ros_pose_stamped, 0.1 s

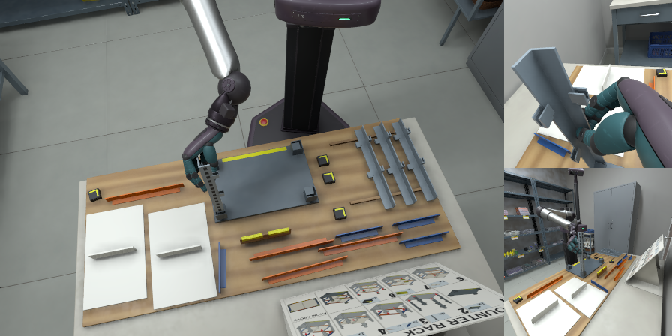R 652 -213 207, 69 26 -68, 35 -94 -1, 0, tips 16 38 124, 24 52 126, 7 52 126, -10 42 57, -22 42 52. Base. Camera 1006 -10 992, -46 -11 -88, -14 99 -5
pose: {position: {x: 0.6524, y: -0.2127, z: 0.2067}, orientation: {x: -0.903, y: -0.159, z: -0.393, w: 0.075}}
gripper: {position: 0.0000}
thumb: {thumb_x: 0.0158, thumb_y: 0.0384, thumb_z: 0.1245}
index: {index_x: 0.0244, index_y: 0.0520, index_z: 0.1257}
middle: {middle_x: 0.0067, middle_y: 0.0524, middle_z: 0.1257}
ring: {ring_x: -0.0101, ring_y: 0.0421, ring_z: 0.0569}
little: {little_x: -0.0217, little_y: 0.0417, little_z: 0.0516}
base: {forward: 0.0000, left: 0.0000, turn_left: 0.000}

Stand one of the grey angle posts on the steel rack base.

pose: {position: {x: 0.6524, y: -0.2133, z: 0.2037}, orientation: {x: -0.902, y: -0.158, z: -0.394, w: 0.075}}
thumb: {thumb_x: 0.0176, thumb_y: 0.0483, thumb_z: 0.1214}
index: {index_x: 0.0230, index_y: 0.0473, index_z: 0.1239}
middle: {middle_x: 0.0062, middle_y: 0.0480, middle_z: 0.1237}
ring: {ring_x: -0.0106, ring_y: 0.0416, ring_z: 0.0574}
little: {little_x: -0.0212, little_y: 0.0408, little_z: 0.0523}
